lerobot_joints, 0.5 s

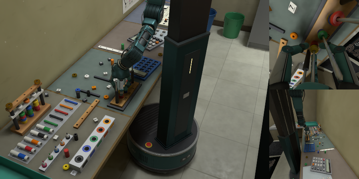R joints -121 23 52 -41 -77 -78, -75 397 71, -2 4 -100, -86 -51 0, 35, tips 0 -26 153, 22 13 152, -23 13 152. Torso joints 829. Base. Camera -1044 999 1008, 63 -45 -63, -58 -82 0
{"j1.pos": -120.9, "j2.pos": 23.3, "j3.pos": 51.6, "j4.pos": -41.4, "j5.pos": -76.8, "j6.pos": -78.3, "grip.pos": 24, "thumb_x.pos": 0.0, "thumb_y.pos": -26.1, "thumb_z.pos": 152.6, "index_x.pos": 22.3, "index_y.pos": 12.9, "index_z.pos": 152.4, "middle_x.pos": -22.8, "middle_y.pos": 13.2, "middle_z.pos": 152.3, "t1.pos": 829.2, "forward.pos": 0.0, "left.pos": 0.0, "turn_left.pos": 0.0}

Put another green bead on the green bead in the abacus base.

{"j1.pos": -120.3, "j2.pos": 18.1, "j3.pos": 81.7, "j4.pos": -40.1, "j5.pos": -95.5, "j6.pos": -94.2, "grip.pos": 24, "thumb_x.pos": 0.0, "thumb_y.pos": -26.6, "thumb_z.pos": 152.6, "index_x.pos": 23.0, "index_y.pos": 13.2, "index_z.pos": 153.0, "middle_x.pos": -22.3, "middle_y.pos": 13.3, "middle_z.pos": 152.1, "t1.pos": 829.2, "forward.pos": 0.0, "left.pos": 0.0, "turn_left.pos": 0.0}
